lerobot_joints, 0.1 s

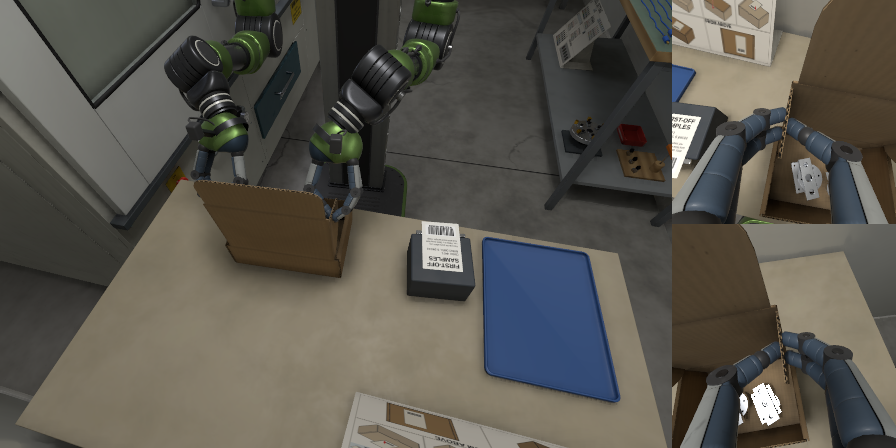R joints -2 5 109 38 -70 81, 644 -156 997, 71 -7 -70, -10 -99 0, 0, tips 0 -9 143, 12 4 145, -12 6 144. L joints -14 7 107 28 -63 92, 644 64 998, 71 7 -71, 10 -100 0, 0, tips 0 9 142, 12 -4 145, -12 -7 144. Torso joints 678. Base. Camera 993 152 1472, -56 -14 -82, -18 98 -4
{"right_j1.pos": -1.5, "right_j2.pos": 4.7, "right_j3.pos": 109.4, "right_j4.pos": 37.5, "right_j5.pos": -69.6, "right_j6.pos": 81.5, "right_grip.pos": 0, "right_thumb_x.pos": 0.0, "right_thumb_y.pos": -8.9, "right_thumb_z.pos": 143.1, "right_index_x.pos": 11.5, "right_index_y.pos": 4.3, "right_index_z.pos": 144.9, "right_middle_x.pos": -11.5, "right_middle_y.pos": 6.3, "right_middle_z.pos": 143.7, "left_j1.pos": -14.4, "left_j2.pos": 6.7, "left_j3.pos": 107.1, "left_j4.pos": 27.9, "left_j5.pos": -63.1, "left_j6.pos": 92.1, "left_grip.pos": 0, "left_thumb_x.pos": 0.0, "left_thumb_y.pos": 8.6, "left_thumb_z.pos": 142.4, "left_index_x.pos": 11.5, "left_index_y.pos": -4.2, "left_index_z.pos": 145.4, "left_middle_x.pos": -11.5, "left_middle_y.pos": -6.9, "left_middle_z.pos": 143.6, "t1.pos": 678.3, "forward.pos": 0.0, "left.pos": 0.0, "turn_left.pos": 0.0}

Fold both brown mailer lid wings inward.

{"right_j1.pos": -1.8, "right_j2.pos": 4.9, "right_j3.pos": 109.2, "right_j4.pos": 37.7, "right_j5.pos": -70.0, "right_j6.pos": 81.3, "right_grip.pos": 0, "right_thumb_x.pos": 0.0, "right_thumb_y.pos": 10.8, "right_thumb_z.pos": 132.4, "right_index_x.pos": 11.5, "right_index_y.pos": -19.4, "right_index_z.pos": 131.7, "right_middle_x.pos": -11.5, "right_middle_y.pos": -3.4, "right_middle_z.pos": 138.8, "left_j1.pos": -14.6, "left_j2.pos": 6.8, "left_j3.pos": 106.9, "left_j4.pos": 28.2, "left_j5.pos": -63.4, "left_j6.pos": 91.7, "left_grip.pos": 0, "left_thumb_x.pos": 0.0, "left_thumb_y.pos": -9.7, "left_thumb_z.pos": 132.0, "left_index_x.pos": 11.5, "left_index_y.pos": 21.8, "left_index_z.pos": 130.4, "left_middle_x.pos": -11.5, "left_middle_y.pos": 2.0, "left_middle_z.pos": 139.6, "t1.pos": 678.2, "forward.pos": 0.0, "left.pos": -0.1, "turn_left.pos": 0.0}
